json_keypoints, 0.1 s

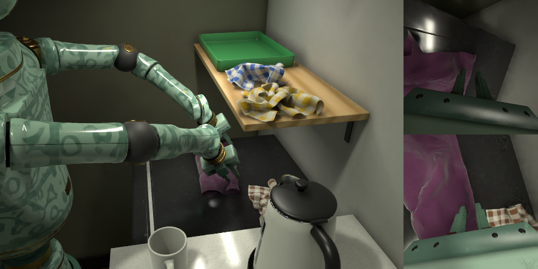R 623 86 31, 49 23 -84, 87 -22 45, 22. L 657 274 35, 54 11 -83, 84 -7 54, 22. Base. Camera 348 -768 679, 18 86 -48, 98 -21 -1
{"right": {"points": [564.1, 58.1, 131.1, 605.2, 90.6, 21.1, 641.5, 81.5, 40.0]}, "left": {"points": [592.4, 261.0, 134.9, 675.0, 272.5, 46.1, 639.8, 275.5, 23.6]}, "base": [0.0, 0.0, 0.000]}

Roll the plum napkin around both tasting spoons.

{"right": {"points": [564.0, 58.4, 131.3, 605.0, 90.9, 21.3, 641.3, 81.8, 40.1]}, "left": {"points": [592.4, 260.8, 134.9, 675.0, 272.5, 46.1, 639.8, 275.5, 23.7]}, "base": [0.2, 0.0, 0.000]}
